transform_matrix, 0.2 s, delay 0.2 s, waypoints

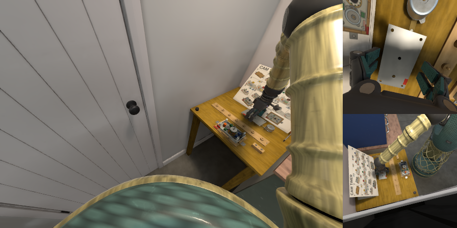R 773 -459 825, 0 0 -100, -62 78 0, 100. Camera 130 14 1413, 69 12 -72, 17 -98 0
matrix: -0.781 -0.624 -0.003 0.773 -0.624 0.781 -0.005 -0.459 0.006 -0.002 -1.000 0.825; gripper: 0.100

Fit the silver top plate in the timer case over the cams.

matrix: -0.781 -0.624 -0.003 0.773 -0.624 0.781 -0.005 -0.458 0.005 -0.002 -1.000 0.823
